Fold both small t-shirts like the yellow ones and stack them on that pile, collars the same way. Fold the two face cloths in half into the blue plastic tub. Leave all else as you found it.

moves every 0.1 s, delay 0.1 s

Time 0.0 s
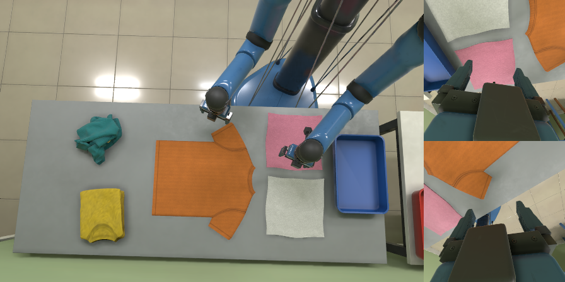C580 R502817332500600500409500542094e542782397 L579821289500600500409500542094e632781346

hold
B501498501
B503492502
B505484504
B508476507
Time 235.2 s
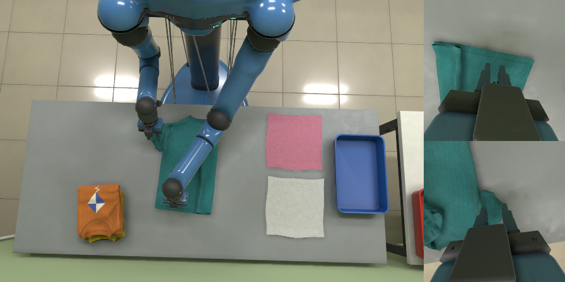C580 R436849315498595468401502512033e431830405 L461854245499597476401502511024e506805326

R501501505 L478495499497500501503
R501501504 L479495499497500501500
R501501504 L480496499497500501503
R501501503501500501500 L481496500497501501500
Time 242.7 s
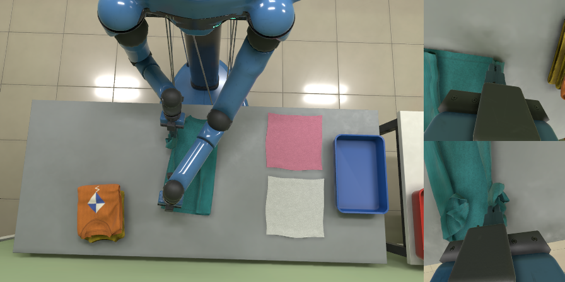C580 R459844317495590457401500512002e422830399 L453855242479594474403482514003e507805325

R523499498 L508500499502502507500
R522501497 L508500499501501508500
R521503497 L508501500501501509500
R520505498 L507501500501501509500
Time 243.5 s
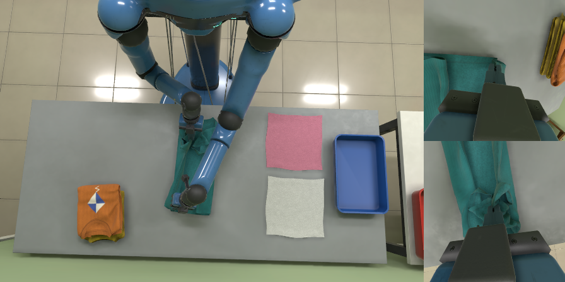C580 R477847315496591458401501512002e429832387 L459856241456587478410459516003e517811327

R510509499503499499500 L503504500501501508500
R508509499503500499500 L503504500501501507500
R507508499 L503503500501501507500
R505508500502500500500 L503503500501501506500
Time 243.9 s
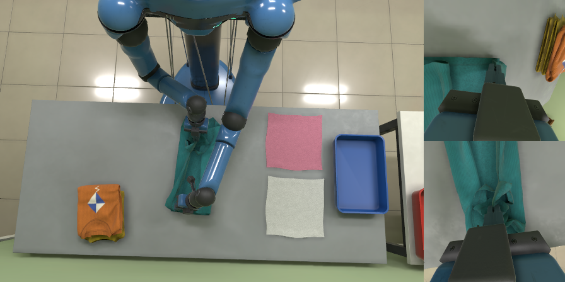C580 R482851314496592462401500512002e432832385 L461858241446582481416448517003e521812327

R504507500503500500500 L502502500500501505500
R503506500502500499500 L501502500500501505500
R502506500502500499500 L501503500501500504500
L500501500501500502500
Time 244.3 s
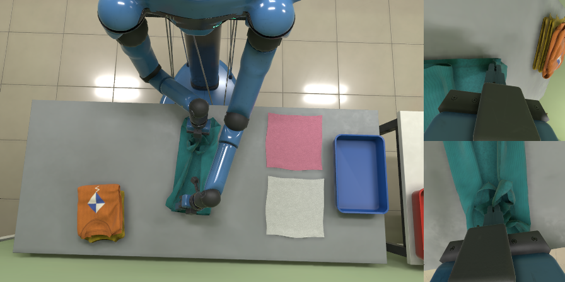C580 R484854314496594465401501512002e433832384 L462859241438577483421441518003e523813327

L499500500500500501500
hold
hold
hold
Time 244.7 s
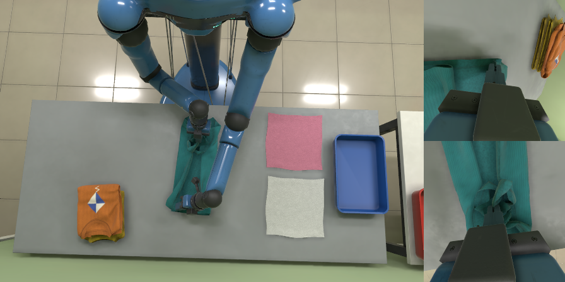C580 R484855314497594466401501512002e433832384 L462859241437576483423439517003e523813327

hold
L503498500
L505497499
L508496499500501500500
L510496499
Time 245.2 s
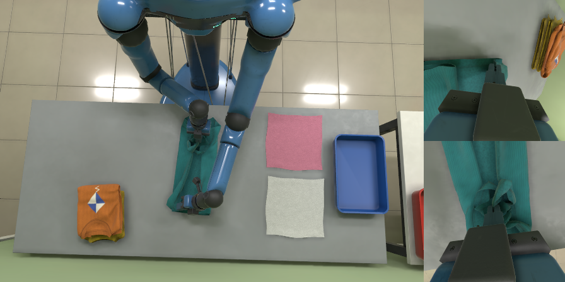C580 R484855314497594466401501512002e433832384 L463859241437576483423439517003e524813327

L511498498500500499500
L510500498500499498500
L509500499500500498500
L507500500500500498500
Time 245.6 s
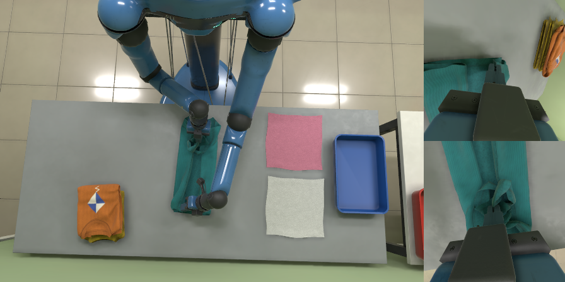C580 R484855314497594466401501512002e433832384 L468858240438577483421441517003e526813327

hold
hold
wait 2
R501500500500500500510 L501499500499500500506
R502500500500500500512 L502498500499500500512
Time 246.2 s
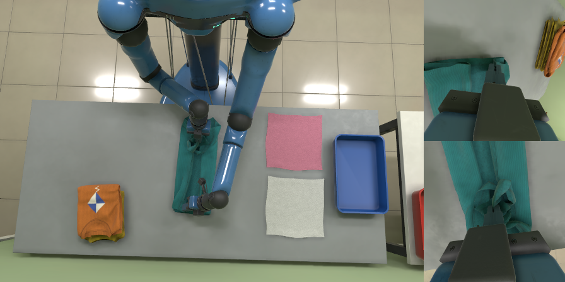C580 R484855314497594466401501512002e433832384 L469858240439578483421442518003e526813327

R503499500 L503498500
R503499500500500500512 L503498500500500500518
R502499500 L503498500
R503499500500500500508 L503498500500500500511
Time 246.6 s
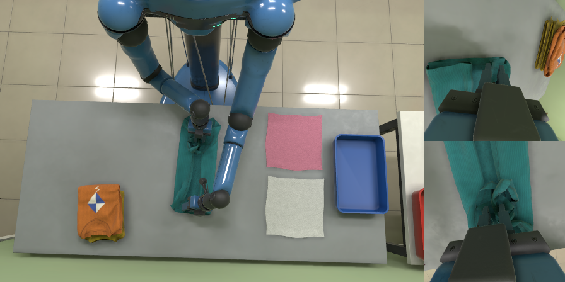C580 R485855314497594466401501512022e433832383 L471857240439578483421442518021e527814327

R504499500 L503497500
R504499500 L503497500
R504499500499500500500 L504498500
R504498500 L505498500500500499500
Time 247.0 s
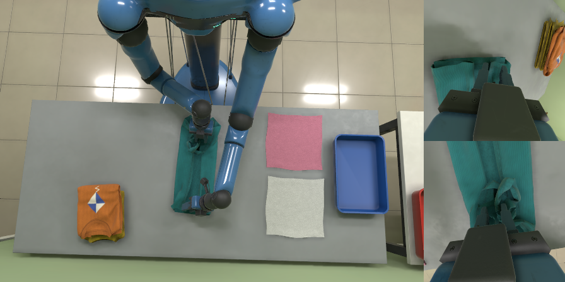C580 R487855314497594466401501512030e434832382 L472856240439578483421442518028e527814327

R504496500499500499500 L506497500
R503494500498500499503 L508496500500500498503
R501492499498499499500 L509496500500500497500
R500491499498499499500 L510496500500500496500
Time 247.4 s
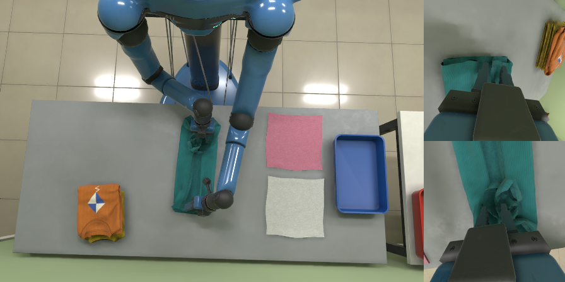C580 R489853314498593463401502511030e435832382 L475855240441579482419444518028e528814328

R498491498497500498500 L511494500499500495500
R496490497497500498500 L512492500499501494500
R494489496497500499500 L513491502498503492500
R492488495497500499500 L514490502498505491500
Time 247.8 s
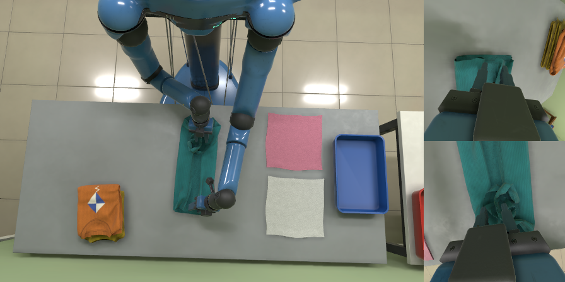C580 R487848312500592460401505511033e434832383 L480852240448583482415451520031e528814328

R490488495498500499500 L514489502498505490500
R489488494498500499500 L514488501497505490500
R489488494497499498500 L513489502498505490500
R490489495497499498500 L512489502498505490500
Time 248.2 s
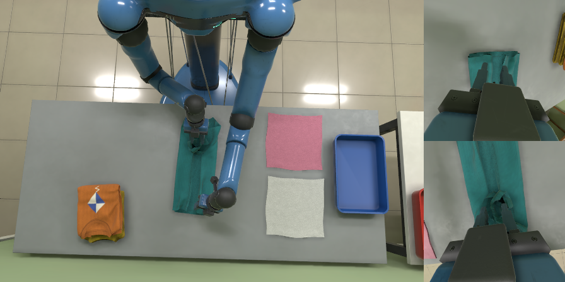C580 R483843310502590456401507510033e433832383 L487847241459590482411465528031e528814327

R494493497 L507493501
L502498500500501498500
hold
hold
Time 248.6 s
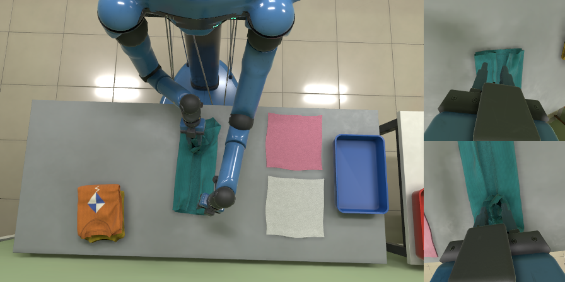C580 R481841309504589455401509509033e433832384 L489845241466592482409472532031e528813326

R493503500501501501493 L503499500499502499500
R486506501503501501487 L506499500499504497500
R484508501504500500500 L507499501499505496500
R485508500504500500482 L506499500499505496500
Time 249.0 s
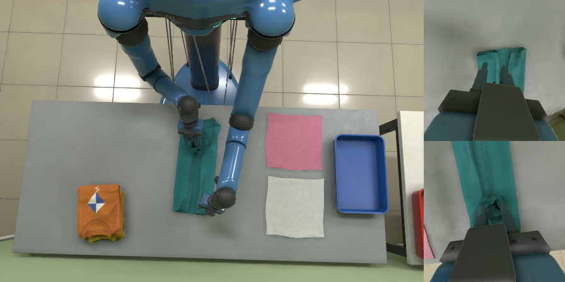C580 R477843309503590457401508510029e432832385 L491845241468593483410475536031e528813326

R486509500504500501500 L506499500499505496500
R489509499504500501497 L506499500499506496500
R492510499505500501500 L505499500499507496500
R496510499505500501500 L505500500499507496503
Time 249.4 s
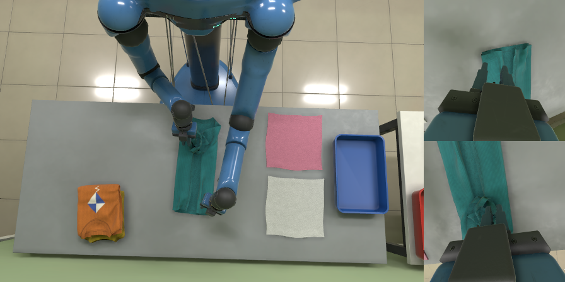C580 R471847309502593463401506511012e431832387 L494844241472595484412482544031e528812325

R498512498505501501500 L504500500498507496500
R500514498505501502500 L503499500498508497500
R500514498504500502500 L503499500499509497500
R500512498504500502503 L503500500499509497500
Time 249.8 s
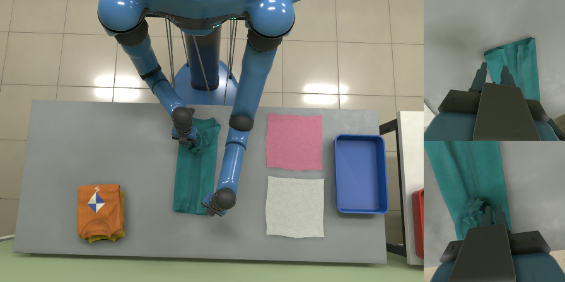C580 R471853308500596471401503512012e432832385 L495844241475596485417487555034e527812324

R503508498503500501500 L503500500498509497500
R508505498502500500500 L503500500498509496500
R515504498502500500497 L502500500499509496503
R521503497 L501500500499509497500
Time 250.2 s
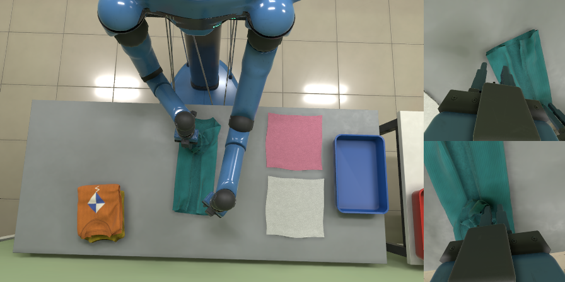C580 R473856307498597475401501512015e433832383 L497844241478597486426493566034e527811324

R524502497 L502500499499509497500
R524501497 L502501499499510496500
R524500497 L501500500499510496500
R523500498 L500500500499510497500
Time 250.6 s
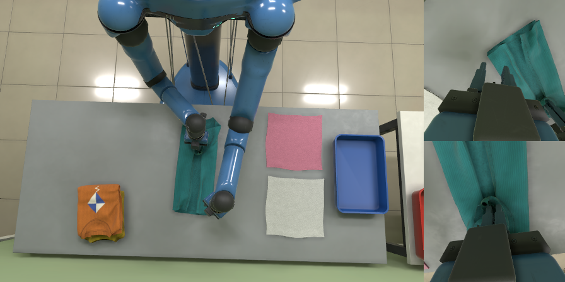C580 R484857305498597476401501512009e438832378 L497845240481597487436498577037e527810322

R516500498 L500500499499510497500
R509498495500499499505 L500500500499511497500
R502492491498495499500 L499501500499511497500
R496485487497492500500 L498501499499511496500
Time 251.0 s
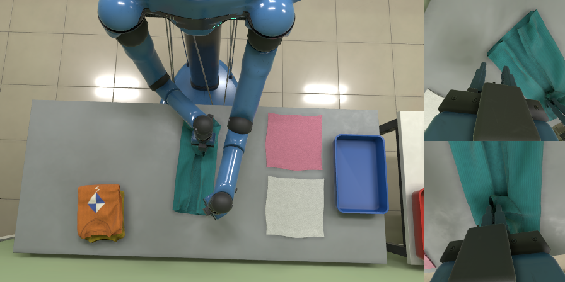C580 R490857303499597475401502510009e442831374 L497845240484598489450502586037e526809321

R493482483497489500500 L498501499499511497500
R492483480497487501508 L498502500499511497500
R491487479498486502500 L499502499499510497500
R489492480499486503503 L499501499500508498500
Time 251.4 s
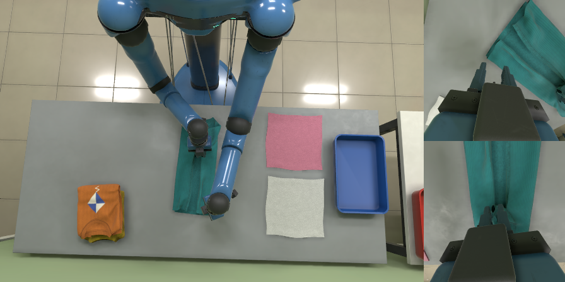C580 R487849295503596471400501492017e443831370 L496846240487599490465505594037e525808321

R486495479500485504500 L498501500500507498500
R484495478501484504503 L498501500499507497500
R482496478501483504500 L498501499499507498500
R481497477501483504503 L497501499500507498500
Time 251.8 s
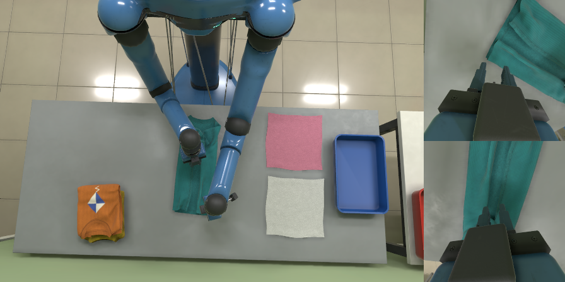C580 R480847286505596473405496468023e444829364 L496846239490599490476507597037e523807320

R481498476502483504500 L497502500500506498500
R481497476502483504503 L498502500500505498500
R483497477502483504500 L498501500500505498500
R486498478502483504500 L498501499500505499500
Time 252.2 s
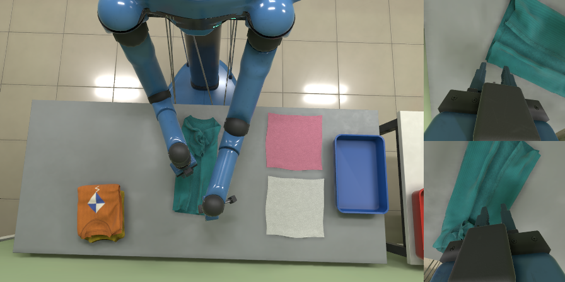C580 R472846275506597477417492444029e444827356 L495847239492599491485507599037e522806319

R489499479502484504500 L498501499500505499500
R491499480501485503503 L498501500499505499500
R493500481501486503500 L498501500499505499500
R494500481501487503500 L498502500500505499500
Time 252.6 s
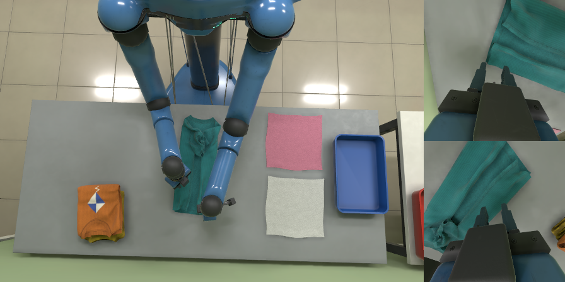C580 R467846266506598481434490426032e444824347 L494848239493599491493508599037e521805319

R495501482501487502500 L498501500500504499500
R495501482502487502500 L498502501500504499500
R496502483502488502500 L498502500500504499500
R496502484501488502503 L498502500500504499500
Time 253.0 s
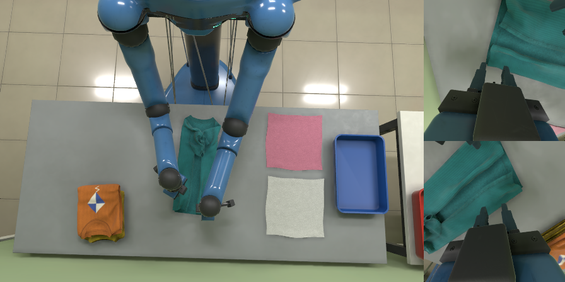C580 R464847257506599486453490412032e444818337 L493849239494599492501508600037e521805318

R496502484501488502500 L498501500500504500500
R497503485501489502500 L498501500500503500500
R498503485501490501500 L498501500500503499500
R498503485501490501500 L498502500500503499500
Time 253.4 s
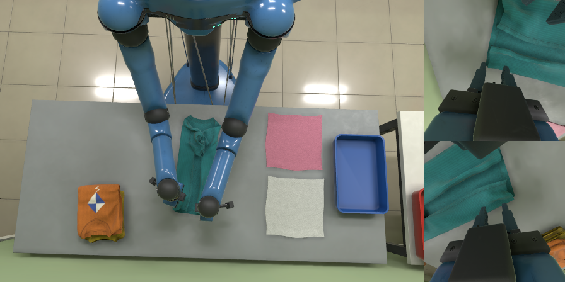C580 R463848251505599489467491406035e444815332 L492850239494600492506508600037e520804318

R497503487501490502500 L499501500500503500500
R498504488501491502500 L499501500500503500500
R499504488501491501500 L499501500500502500500
R499503489501492501500 L498501500501502500500
